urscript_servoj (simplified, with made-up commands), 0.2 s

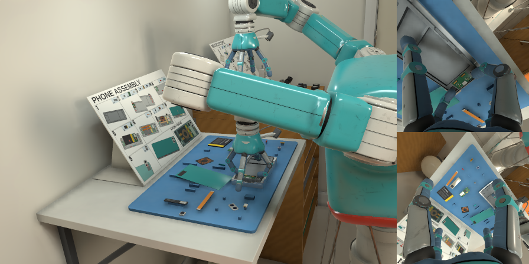R joints 117 64 -76 103 122 -100 -22, 404 -191 265, 0 0 -100, 1 100 0, 126, tips 0 -73 123, 72 0 123, 0 72 123, -72 0 123. L joints 108 37 -94 119 -81 68 -81, 336 54 33, 1 0 -100, -100 2 -1, 43, tips 0 28 111, 94 0 111, 0 -28 111, -94 0 111. Torso joints 341. Base. Camera 83 892 480, 40 -85 -33, -91 -39 -9
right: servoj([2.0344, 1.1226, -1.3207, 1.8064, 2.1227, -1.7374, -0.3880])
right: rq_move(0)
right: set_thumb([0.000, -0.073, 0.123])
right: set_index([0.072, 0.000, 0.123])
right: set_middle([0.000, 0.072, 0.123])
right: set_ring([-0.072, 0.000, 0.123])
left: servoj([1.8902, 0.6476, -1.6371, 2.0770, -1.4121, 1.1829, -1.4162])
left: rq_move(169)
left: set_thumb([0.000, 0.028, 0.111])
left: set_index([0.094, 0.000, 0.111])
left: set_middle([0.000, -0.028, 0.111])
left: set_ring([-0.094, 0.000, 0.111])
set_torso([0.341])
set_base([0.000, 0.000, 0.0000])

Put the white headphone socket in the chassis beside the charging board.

left: servoj([1.8857, 0.6487, -1.6372, 2.0605, -1.4086, 1.1865, -1.4340])
left: rq_move(190)
left: set_thumb([0.000, 0.023, 0.111])
left: set_index([0.097, 0.000, 0.108])
left: set_middle([0.000, -0.024, 0.111])
left: set_ring([-0.096, 0.000, 0.108])
set_base([0.000, 0.000, 0.0003])
